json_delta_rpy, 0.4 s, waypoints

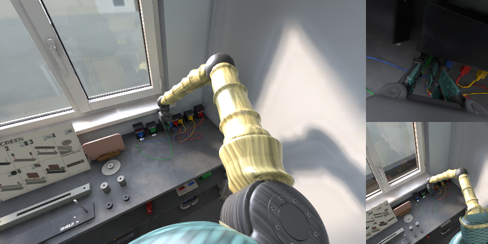R 798 -558 54, 0 0 -100, -30 -95 0, 14. Camera 111 -60 845, 54 -53 -66, -70 -72 0

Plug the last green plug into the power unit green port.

{"arm": {"position": {"x": 0.5, "y": -0.7, "z": 31.8}, "grip": 0.21}}
